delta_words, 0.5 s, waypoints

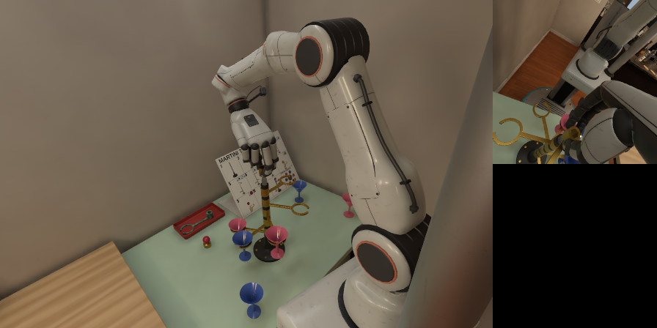R 15 418 735, 1 100 6, 48 5 -88, 18, tips 21 47 176, 33 85 178, 9 87 178, -15 61 80, -31 60 72. Base. Camera 790, -4 48 88, 100 9 0

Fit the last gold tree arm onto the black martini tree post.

R right 1 down 28 near 1 tipaway 0 close 14t500523492i498491497m500486494r500500500l501500500 B500500500
